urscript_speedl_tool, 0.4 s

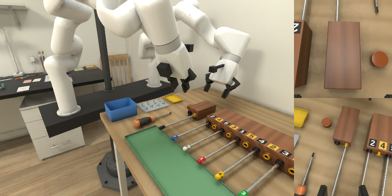R 110 171 508, 34 87 36, 72 0 -70, 38. L 315 272 673, -41 88 -24, -52 -1 85, 89. Camera 371, -1 40 92, 100 3 0

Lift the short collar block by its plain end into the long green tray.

speedl(in_tool([-0.001, 0.013, 0.005, -0.01, 0.02, 0.02]), a=5) # right
rq_move(147) # right
speedl(in_tool([0.001, -0.004, 0.013, 0.00, 0.02, 0.03]), a=5) # left
rq_move(0) # left
